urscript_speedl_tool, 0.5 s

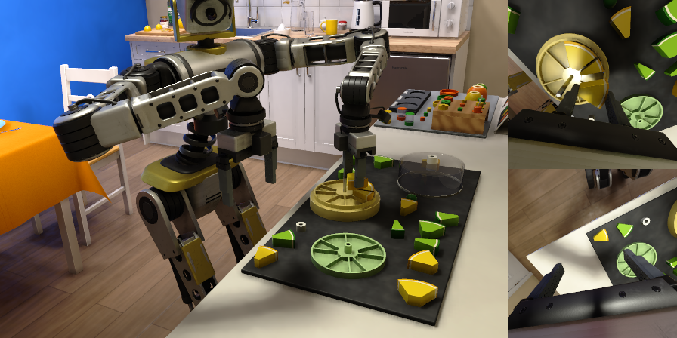R -26 398 854, 0 100 0, 66 0 75, 110. L 211 483 1068, 0 100 1, 27 1 -96, 48. Base. Camera 1411, -2 39 92, 100 5 0

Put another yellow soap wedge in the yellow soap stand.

speedl(in_tool([0.000, 0.000, 0.000, 0.00, 0.00, 0.00]), a=5) # right
rq_move(0) # right
speedl(in_tool([-0.001, -0.002, 0.040, 0.00, 0.00, 0.00]), a=5) # left
rq_move(168) # left
set_base([0.000, 0.000, 0.000])
